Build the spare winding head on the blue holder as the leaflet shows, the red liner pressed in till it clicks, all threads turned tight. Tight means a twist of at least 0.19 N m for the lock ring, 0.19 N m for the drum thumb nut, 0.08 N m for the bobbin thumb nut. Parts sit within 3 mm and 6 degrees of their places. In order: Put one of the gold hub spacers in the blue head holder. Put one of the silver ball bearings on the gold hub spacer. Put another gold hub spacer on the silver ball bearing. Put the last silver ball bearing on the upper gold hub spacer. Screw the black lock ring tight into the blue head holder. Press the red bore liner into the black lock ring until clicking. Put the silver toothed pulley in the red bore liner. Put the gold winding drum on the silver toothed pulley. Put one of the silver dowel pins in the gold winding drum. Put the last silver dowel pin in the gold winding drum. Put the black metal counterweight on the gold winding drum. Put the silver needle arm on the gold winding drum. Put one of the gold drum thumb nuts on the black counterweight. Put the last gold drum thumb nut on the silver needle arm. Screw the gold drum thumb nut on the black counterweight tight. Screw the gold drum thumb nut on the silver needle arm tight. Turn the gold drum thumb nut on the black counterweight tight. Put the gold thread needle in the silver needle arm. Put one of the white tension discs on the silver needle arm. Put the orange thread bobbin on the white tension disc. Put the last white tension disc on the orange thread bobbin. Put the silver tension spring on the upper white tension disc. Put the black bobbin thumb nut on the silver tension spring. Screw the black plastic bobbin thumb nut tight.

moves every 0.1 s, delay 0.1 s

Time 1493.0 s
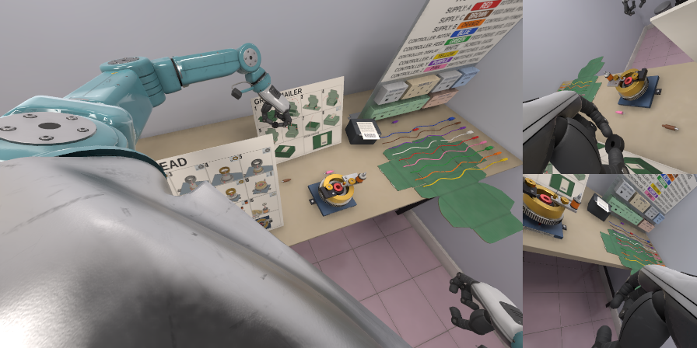C558 R612625238500600500547500588016t516525607i517569607m506543574e609545151 L519607367499600500403500525011t518471607i519437609m507455563e435552341 E539558

L550495491501481499500
L550496491501481499500
L550495492500481500500
L550495492500481500500
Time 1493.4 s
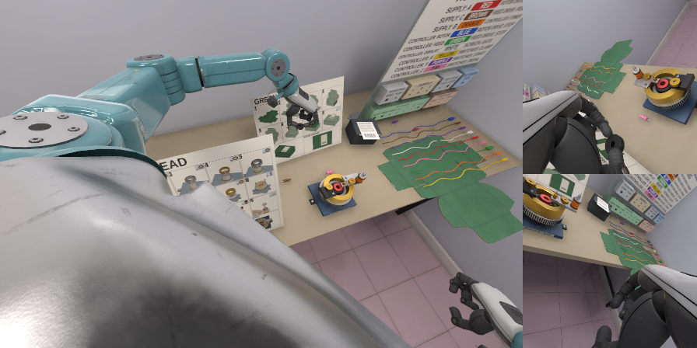C558 R612625238500600499547500588016t516525607i517569607m506543574e609545151 L540605363500600500400500497011t518471607i519437609m507455563e449552343 E539558

L550495492500481499500
L550495492500481499500
L550496491500481500500
L550497491501480500500
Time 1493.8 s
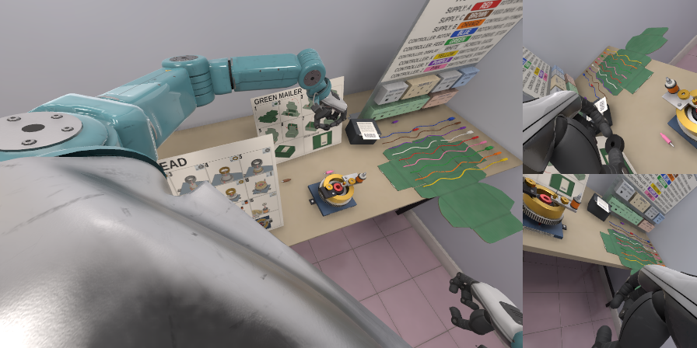C558 R612625238500600499547500588016t516525607i517569607m506543574e609545151 L562603359500600499404500471011t518471607i519437609m507455563e467553342 E539558

L547499489501480500500e548497488
L542504485501479500500
L535511479501478500500
L528519472500477500500
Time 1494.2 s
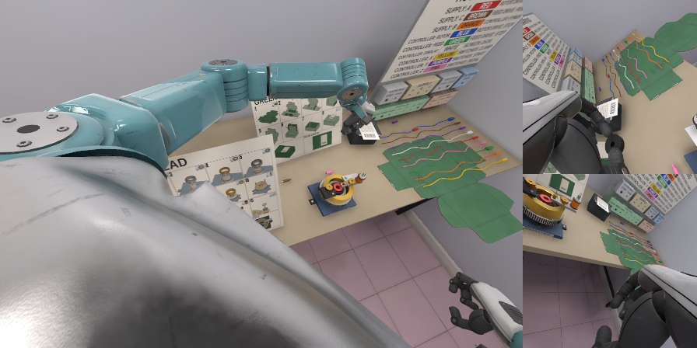C558 R612625238500600500547500588016t516525607i517569607m506543574e609545151 L580604353500600500417500444011t518471607i519437609m507455563e486553336 E539558

L523525467500476500500
L520528464500476500500
L518528464500477500500
L516524468501479500500
